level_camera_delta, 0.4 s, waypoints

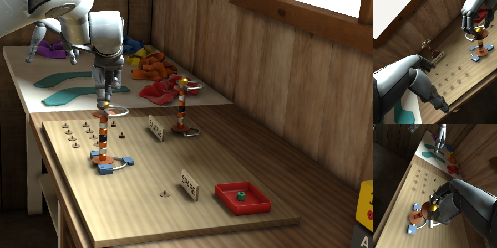R -177 435 1455, 0 100 -1, -2 1 100, 28, tips 17 25 123, 26 69 125, 6 69 124, -13 41 66. L -341 389 1656, -1 100 0, -97 -1 -23, 96, tips 17 13 122, 29 -106 123, 6 -107 125, -18 -107 121. Base. Camera 630, 2 32 95, 100 -7 0

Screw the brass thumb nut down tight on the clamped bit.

R504499499500416500501t500500500i500500500m500500500r500500501 L501500500500500500500 B500500500
